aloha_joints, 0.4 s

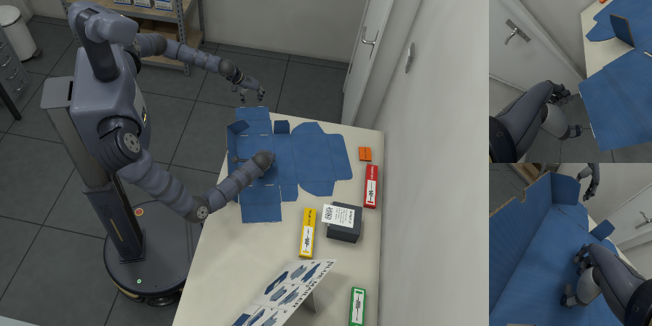R joints 33 15 -48 73 56 -55 -44, 535 -10 -1, 8 0 -100, 29 96 2, 28, tips 14 17 107, 16 77 107, 6 44 74, -10 40 66, -21 39 60. L joints 21 52 -40 89 34 -43 34, 550 364 24, 3 -1 -100, -100 -1 -3, 55, tips 15 -12 124, 21 -82 125, 4 -82 125, -12 -83 122, -28 -85 109. Torso joints 824. Base. Camera 303 -999 1437, 9 58 -81, 99 -15 1
[0.362, 0.914, -0.698, 1.547, 0.588, -0.748, 0.600, 0.58, 0.015, -0.012, 0.124, 0.021, -0.082, 0.125, 0.004, -0.082, 0.125, -0.012, -0.083, 0.122, -0.028, -0.085, 0.109, 0.580, 0.256, -0.843, 1.267, 0.972, -0.962, -0.766, 0.30, 0.014, 0.017, 0.107, 0.016, 0.077, 0.107, 0.006, 0.044, 0.074, -0.010, 0.040, 0.066, -0.021, 0.039, 0.060, 0.824, 0.000, 0.000, 0.000]

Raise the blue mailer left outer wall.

[0.366, 0.859, -0.706, 1.511, 0.542, -0.748, 0.610, 0.58, 0.015, -0.011, 0.124, 0.021, -0.082, 0.125, 0.004, -0.081, 0.125, -0.012, -0.083, 0.122, -0.027, -0.085, 0.109, 0.576, 0.240, -0.842, 1.201, 1.008, -0.934, -0.827, 0.33, 0.013, 0.015, 0.110, 0.015, 0.079, 0.109, 0.006, 0.044, 0.074, -0.010, 0.040, 0.066, -0.021, 0.039, 0.059, 0.822, 0.000, 0.000, 0.000]
